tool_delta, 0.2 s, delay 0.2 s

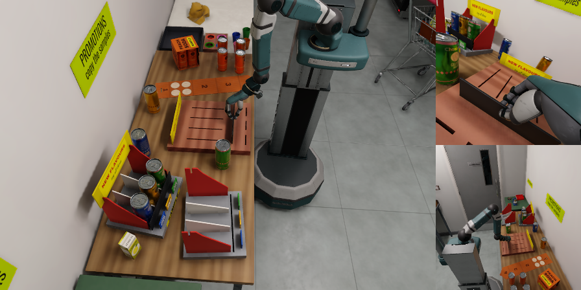R 70 1125 1072, -5 94 -34, -100 -4 3, 1, tips 15 38 124, 24 54 125, 7 53 126. Base. Camera 2110, 0 78 62, 100 1 0

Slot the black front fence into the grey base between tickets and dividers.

R506499471500500500499t500507498i499497499m499497498 B500500500
